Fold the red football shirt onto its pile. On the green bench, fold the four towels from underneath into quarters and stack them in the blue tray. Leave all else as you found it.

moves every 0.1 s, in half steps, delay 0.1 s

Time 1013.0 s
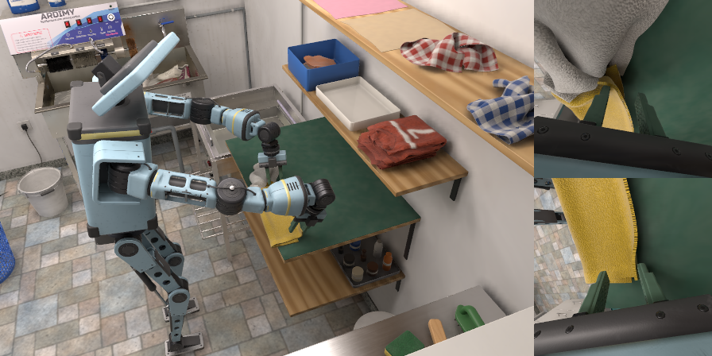C539 R511792528459591509589537527042e458729510 L494790595508596473600493503038e420729644

R502486502 L502488500
R506472501 L505474503
R503462505499504496500 L499464506502500500500
R495462505498508492500 L491464514506500499500
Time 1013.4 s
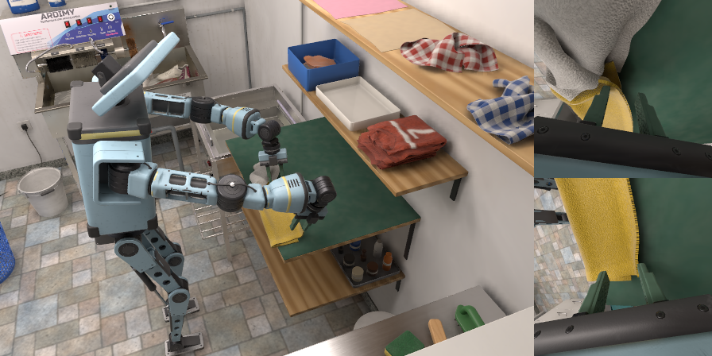C539 R512789529459591509589537527042e459727511 L494787596509596473600492503038e421728644

R490462502497512488500 L486460518507500496504
R489458505497516486500 L480456521507500496500
R485456507496520482503 L476452528509500496506
R483456508496520482500 L474452530512500497500e494470546
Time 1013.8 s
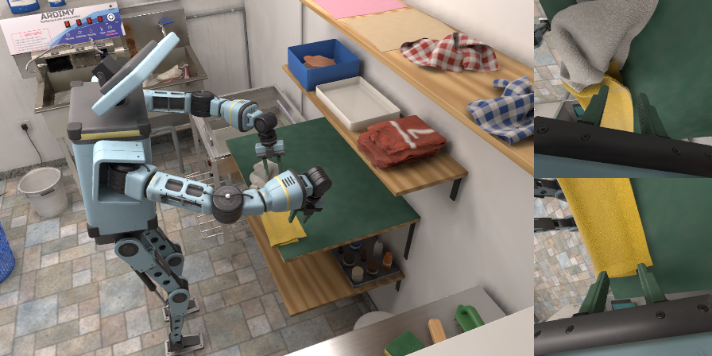C539 R510780529468594510594530519042e456727496 L492779599511597478599490502042e420725652

R483460506496518484500 L475458526510500498500e495470540
R487470505497514488500 L480468519507500496500e494480530
R493480504498508492500 L487480513
L495490507502500500500
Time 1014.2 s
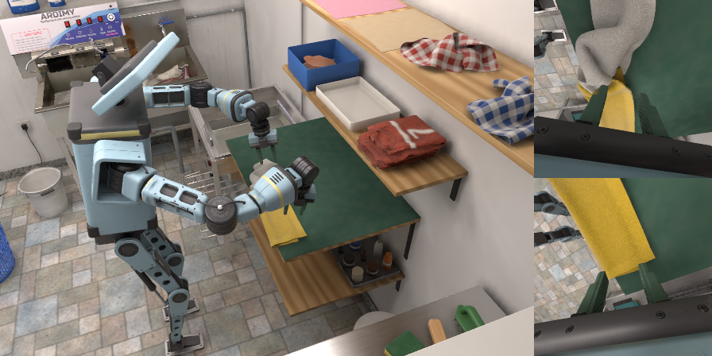C539 R507772531481598510598518505045e453727485 L487770605514598485599486502044e419719661

hold
R500500500500500500500
hold
hold
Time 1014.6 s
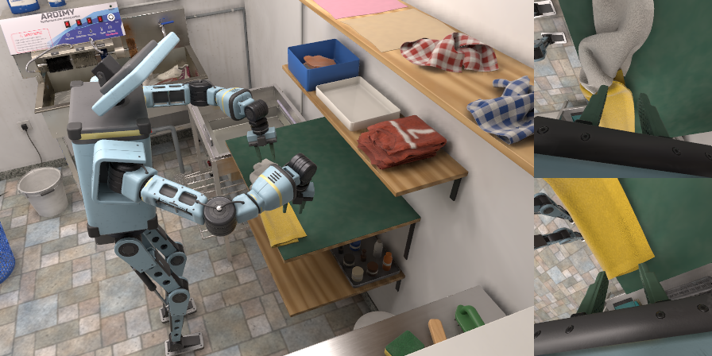C539 R507771531483598509599517504045e452726484 L486768606514598486599486501044e419719662

B500498500
B500492500
B500484500
B500477500
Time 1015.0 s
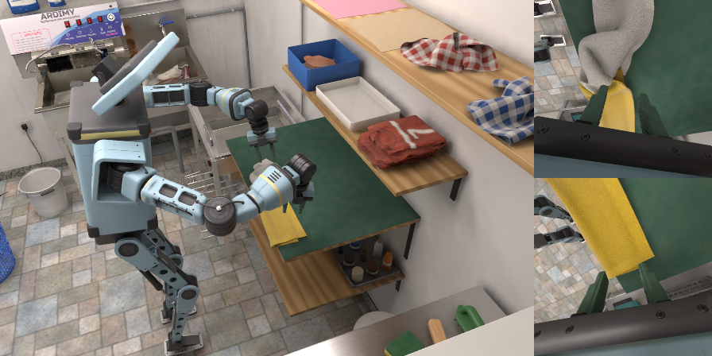C539 R507770530483598509599516504045e453726482 L486768605514598485599486501044e419719661

L501500494 B500473500
B500473501
B500477501
B500484500
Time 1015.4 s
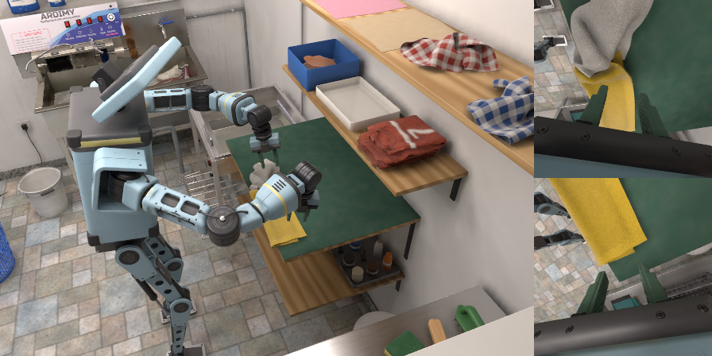C539 R510771519483598510599517504045e456726472 L490768594514598486599486501044e422719651

B500493500
hold
hold
hold
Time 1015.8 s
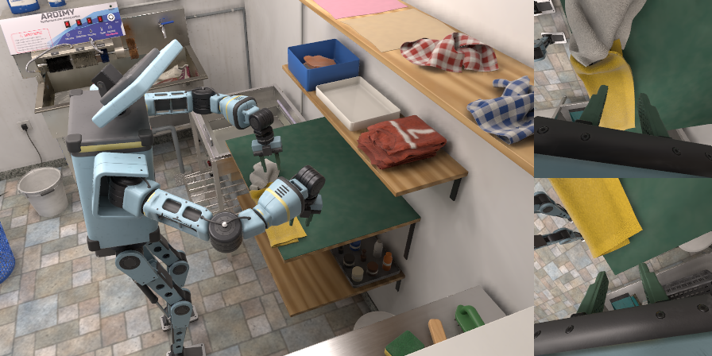C539 R512771515483598510599517504045e458726468 L491768590514598486599486502044e423719646

hold
hold
hold
hold
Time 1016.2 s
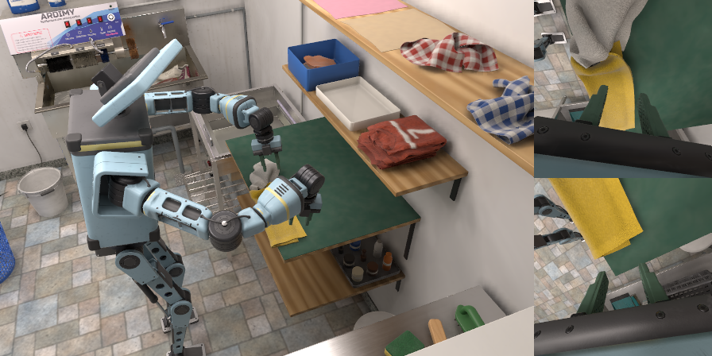C539 R511771516483598509599517504045e457726469 L491768590514598486599486502044e423719647

R497502507500508500503 L497502503502506502500
R494506512498516498509 L493504504507514503503
R492510518496524499500 L489506505509524502500
R489512525496530499507 L485508507511530504500
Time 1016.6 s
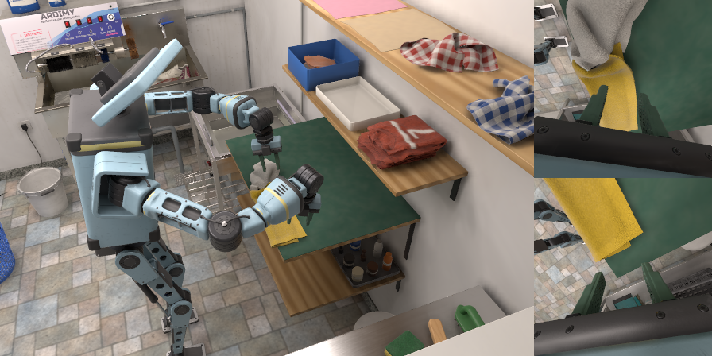C539 R511771517484598510599516498054e457727468 L490769591512598487599487496045e423719646

R488514529496534499500 L484510510513532503500
R488514527495534497506 L483510508513534503500
R488514527495534497500 L483510508513534503500
R488512527496534499507 L483508508513532505500
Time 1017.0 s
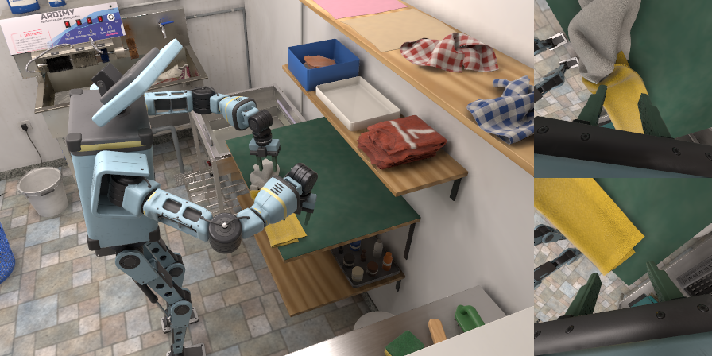C539 R508774523488599509595514474067e457729469 L487771592508599493596491472047e424718646

R486514528496534499500 L486508509513532505500
R488514527496534499506 L486508509513534503500
R488514527495534497500 L484510510513534503500
R488512527495534497507 L484508510513532503500e502490498
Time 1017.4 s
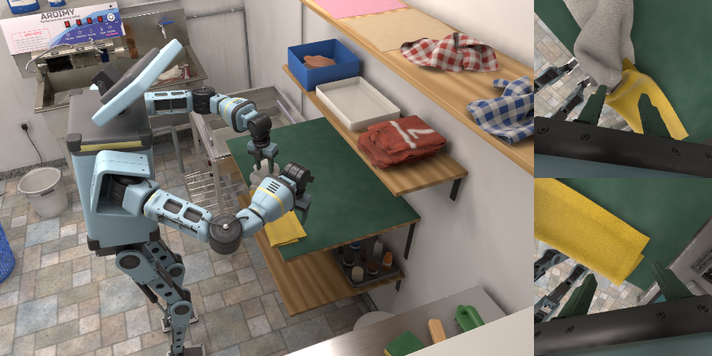C539 R506777529492599508586511450080e457732470 L483773594504600502586498448047e424718645

R487514525496536499500 L484510510513532505500e502488498
R487514525496534499506 L485508507513532505500
R487516525496534499500 L485510507513532505500
R488512527495534497507 L488506509513532503503
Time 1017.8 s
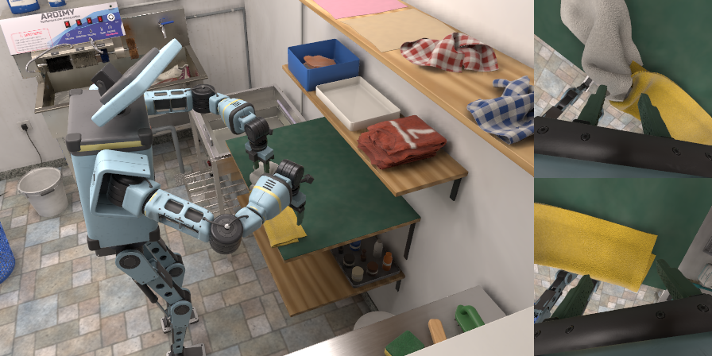C539 R503780534495600506570508429093e457734473 L480775596502599511570506429047e424716645

R488512527495534497500 L486508509513532503500
R485514526496534499506 L486510509513534503500
R487514525496534499500 L486510509513532503500
R487514525496534499504 L487508507512532506500
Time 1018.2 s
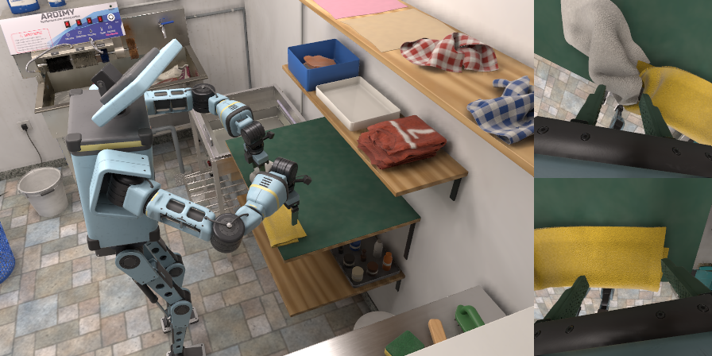C539 R500783540498600503549504413106e457737476 L477776598504598520550516415050e424716645

R490510521496528499500 L489506507511526504500
R493506514498520498500 L493504506509518502500
R497504507 L497502503504510501500
R498502502
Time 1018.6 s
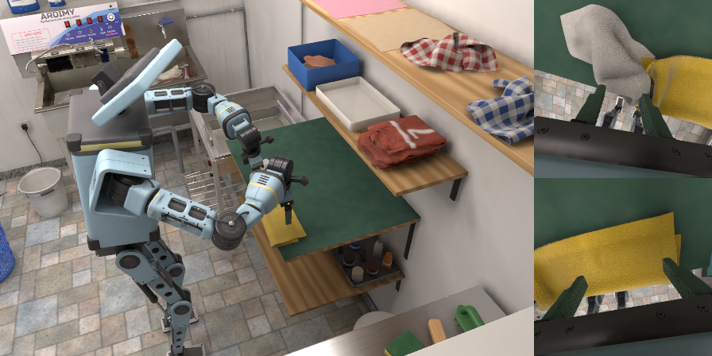C539 R498785545500600500530500405110e457739480 L474778600506596527533524409050e424715645

hold
hold
R502506500
R502512502
R503522503
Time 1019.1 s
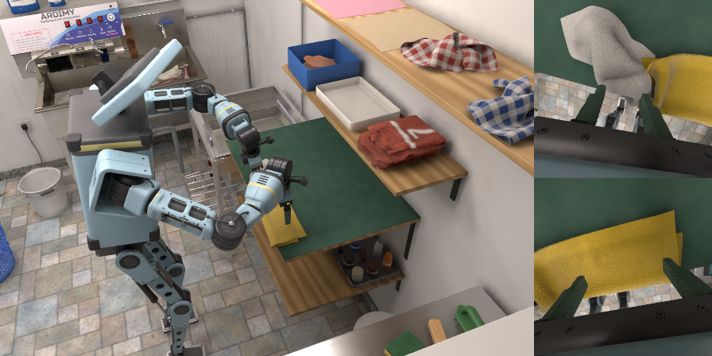C539 R498786545500600501529500404110e457739480 L474778600506596527531524408050e424715645

R505528503
R505530503498500500500
R505528503
R503528503
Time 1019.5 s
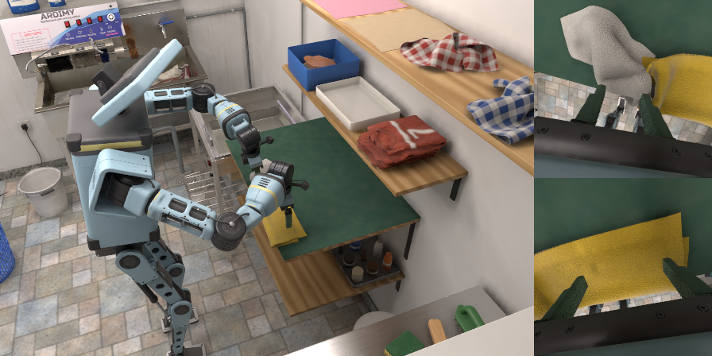C539 R499791545500600500529500404110e457741482 L474778600506596527531524408050e424715645

R504528501
R505524503
R502516502
R500508502
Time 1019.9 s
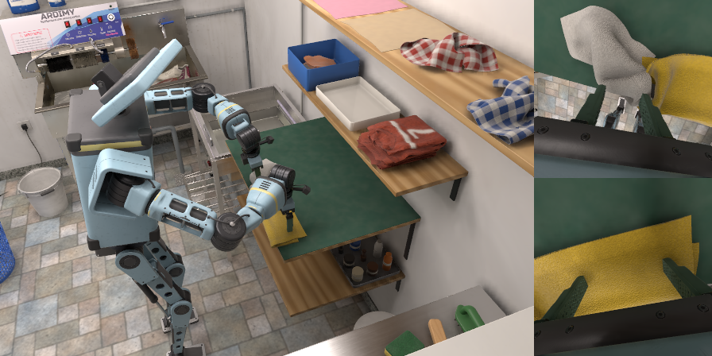C539 R500797546500600500529500404110e456743483 L474778600506596527531524408050e424715645

R500502500
R496500499
R493500495
R490500494
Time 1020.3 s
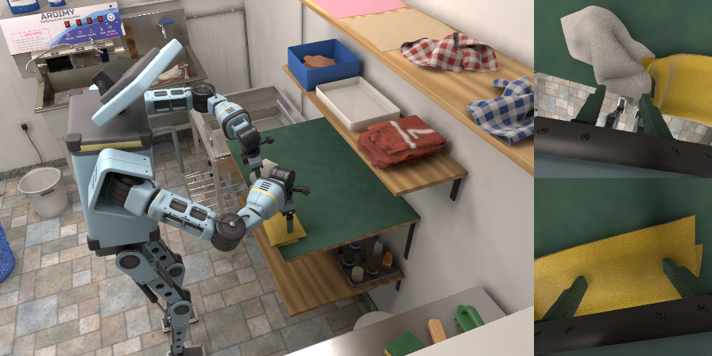C539 R500798546500600500529500404110e456743483 L474778600506596527531524408050e424715645

R488500492
R488500492
R488500490
R486500491
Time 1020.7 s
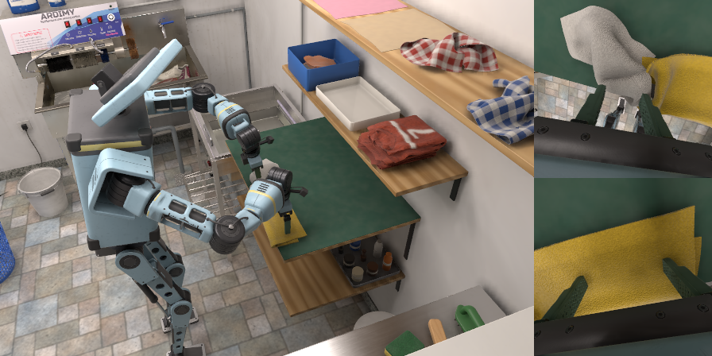C539 R497798545500600500530500404110e455744481 L474778600506596527531524408050e424715645

R486502493
R488502492
R488500492
R488500494
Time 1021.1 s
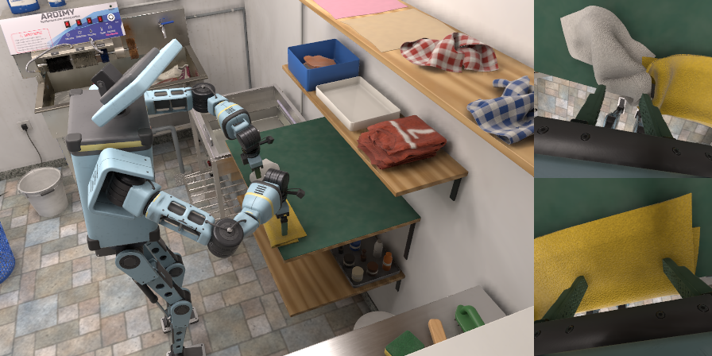C539 R495798543500600500529500404110e454744478 L474778600506596527531524408050e424715645

R493500495
R497500497
R498500498
hold
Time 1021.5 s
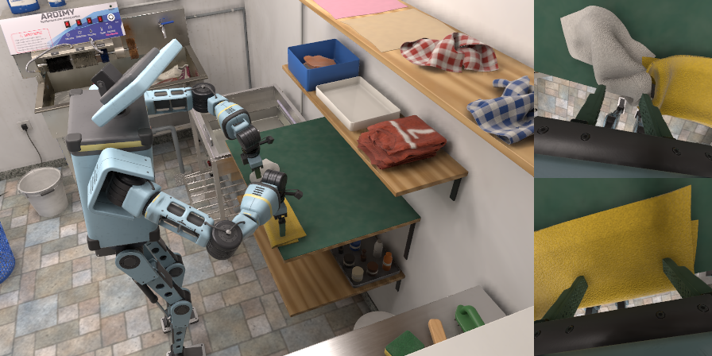C539 R493798542500600500529500404110e454744476 L474778600506596527531524408050e424715645

hold
R504498501
R509496504
R514492509
